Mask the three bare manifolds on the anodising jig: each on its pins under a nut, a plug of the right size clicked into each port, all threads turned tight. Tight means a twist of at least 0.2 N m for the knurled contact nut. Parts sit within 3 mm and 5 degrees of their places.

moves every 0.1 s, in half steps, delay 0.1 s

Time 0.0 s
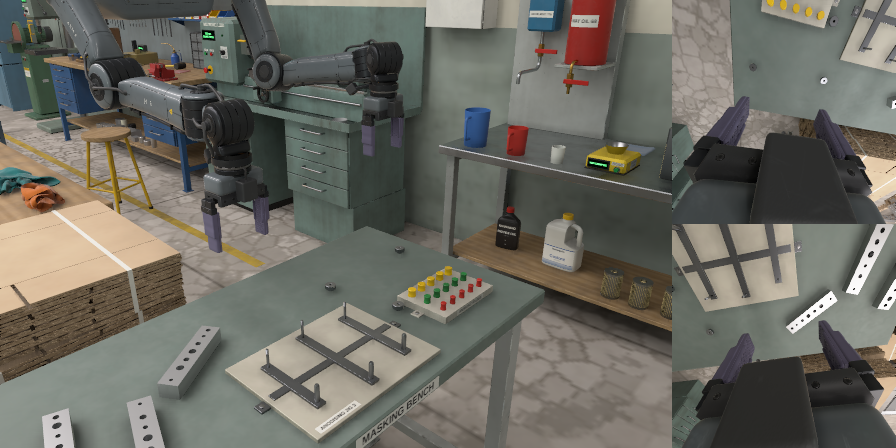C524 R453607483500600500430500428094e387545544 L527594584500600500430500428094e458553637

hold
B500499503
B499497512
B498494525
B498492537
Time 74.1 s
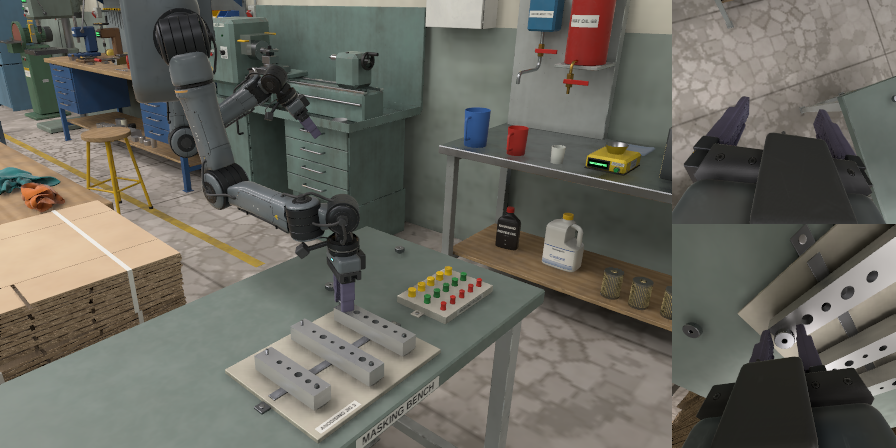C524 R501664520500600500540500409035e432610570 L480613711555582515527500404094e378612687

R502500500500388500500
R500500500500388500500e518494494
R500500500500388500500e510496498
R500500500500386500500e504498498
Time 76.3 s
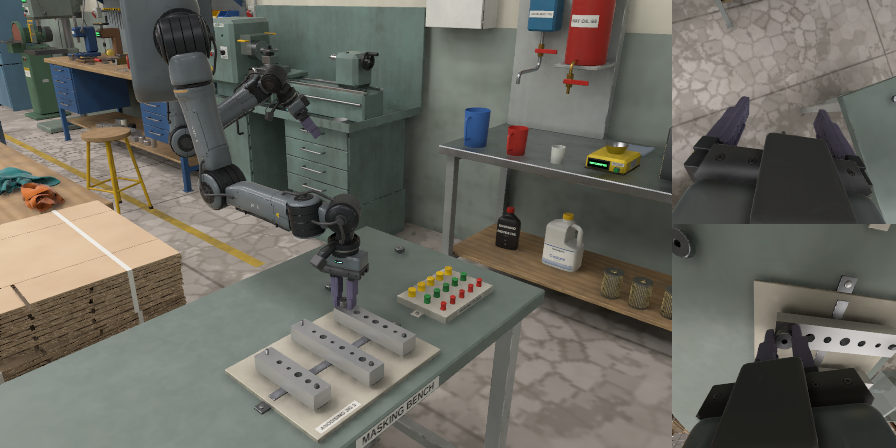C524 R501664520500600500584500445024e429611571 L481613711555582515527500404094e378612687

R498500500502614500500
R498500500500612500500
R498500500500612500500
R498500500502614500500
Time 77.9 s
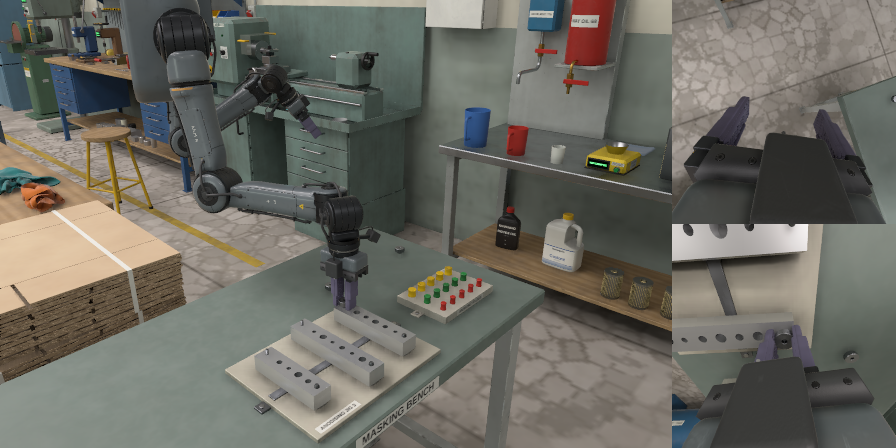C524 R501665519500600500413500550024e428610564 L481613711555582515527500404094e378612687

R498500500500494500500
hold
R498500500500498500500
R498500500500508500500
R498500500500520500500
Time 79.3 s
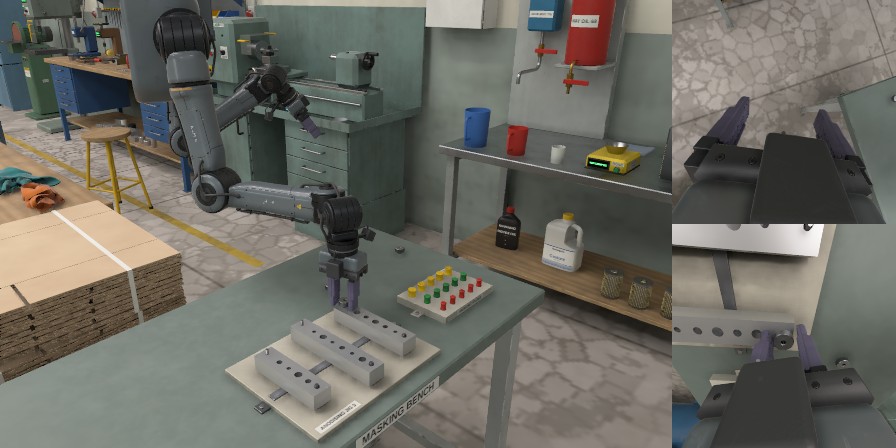C524 R501665519500600500414500551036e428610564 L480613711555582515527500404094e378612687

hold
hold
R504488510500492500500
R512474524500480500504
R525476554500458500500
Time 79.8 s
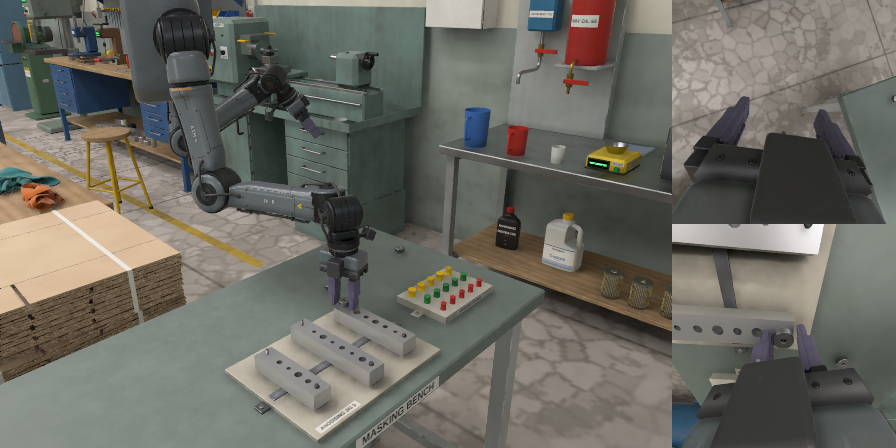C524 R502663520500600500413500549036e427610563 L480613711555582515527500404094e378612687

R539484586500434500500
R547492611500420500500
R551498619500412500500
R555498619500410500500
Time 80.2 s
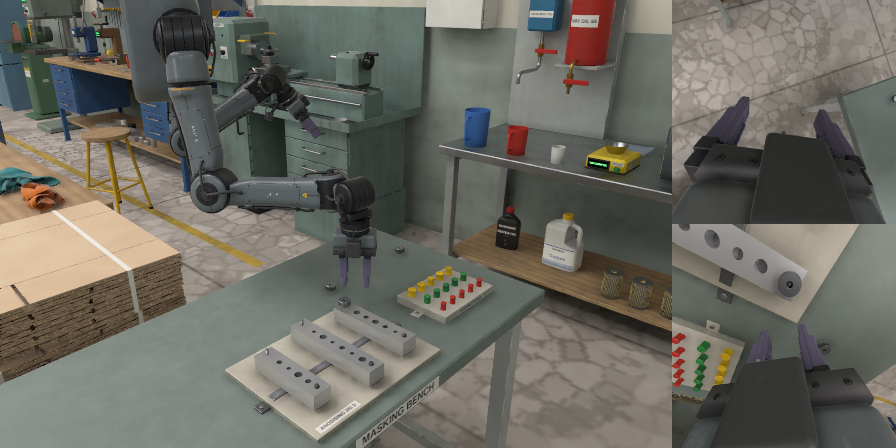C524 R509660538500600499400500505040e427610564 L480613711555582515527500404094e378612687

R555498619502410500500
R553500621502410500500
R553500621500410500500
R555500619500410500500
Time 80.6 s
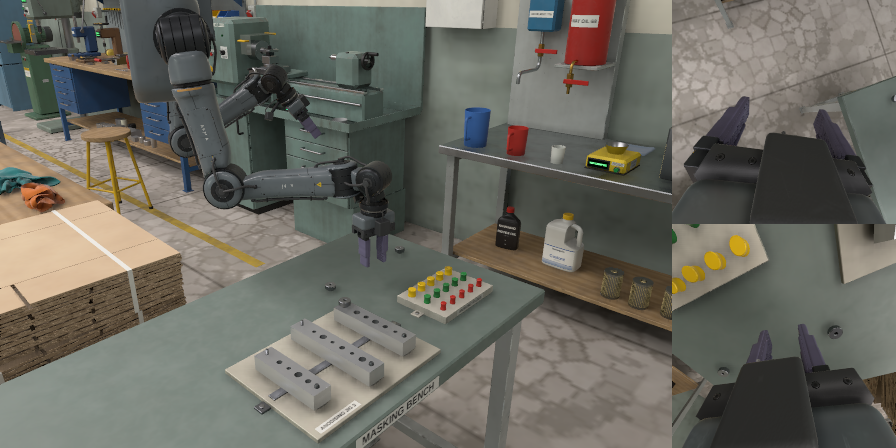C524 R521660565500600500421500439040e433610571 L481613711555582515527500404094e378612687

R555500619502410500500
R553502619502412500500
R551506617502416500500
R545518601502434500500
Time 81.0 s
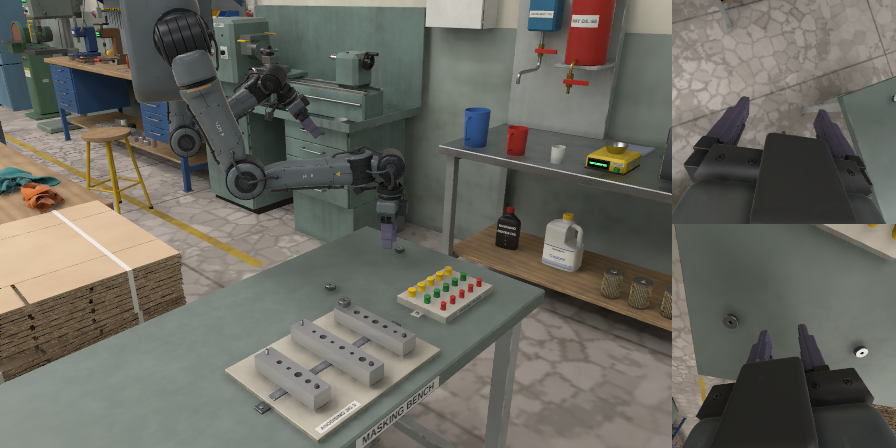C524 R534660591500600499479499402040e444607580 L480613711555582515527500404094e378612687

R537534580502456498500
R521544550500478498500
R510544524
R504532506
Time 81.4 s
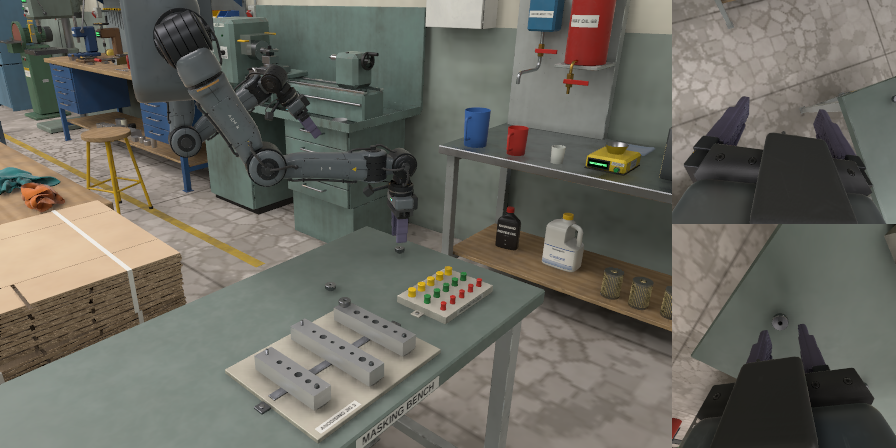C524 R542666610500600499516499401040e454602587 L481613711555582515527500404094e378612687

R500518500
R500506500502500500500
hold
hold
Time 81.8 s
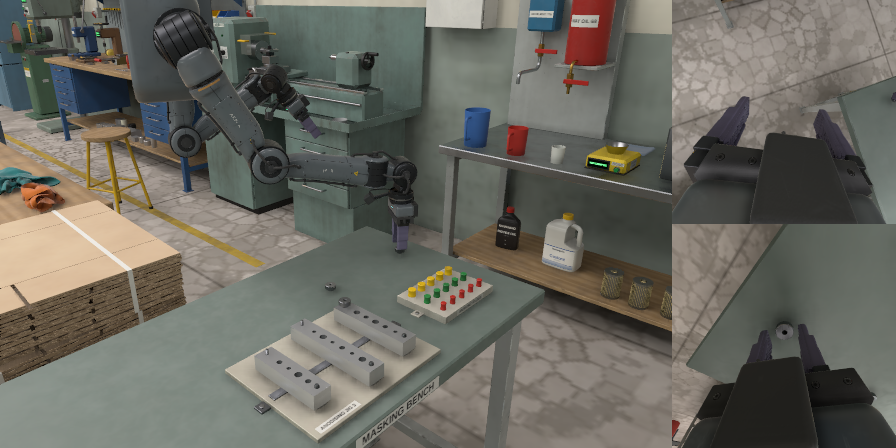C524 R542671611500600500516500401040e456601588 L480613711555582515527500404094e378612687

R500514498500502500500
R500528498500504500500
R500526500
R500516500
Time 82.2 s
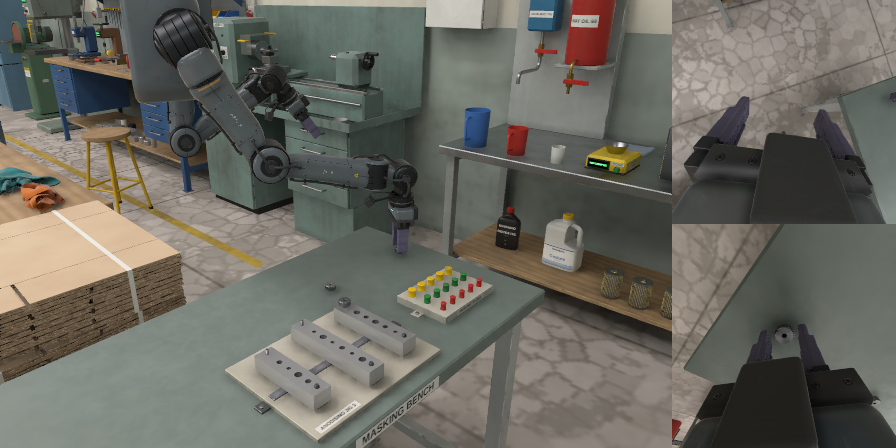C524 R542674610500600500515500401040e456601588 L480613711555582515527500404094e378612687

hold
hold
R500500500500500500460
hold
hold
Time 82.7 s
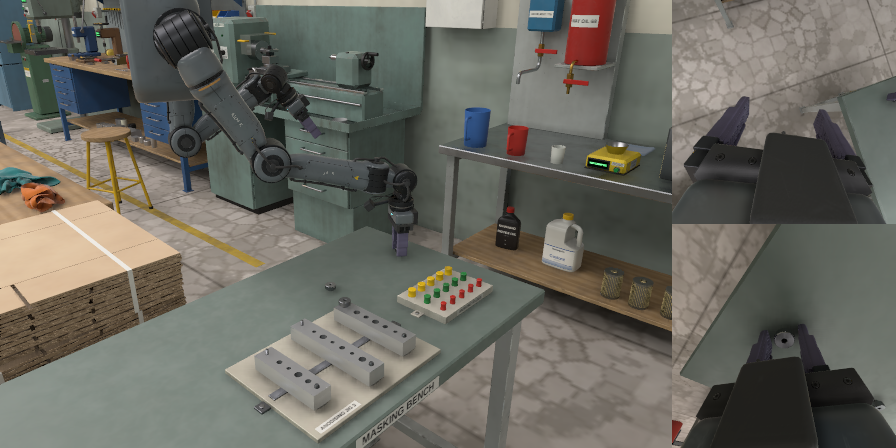C524 R542676610500600500515500401040e457600589 L480613711555582515527500404094e378612687

hold
hold
hold
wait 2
R498482496500498500500
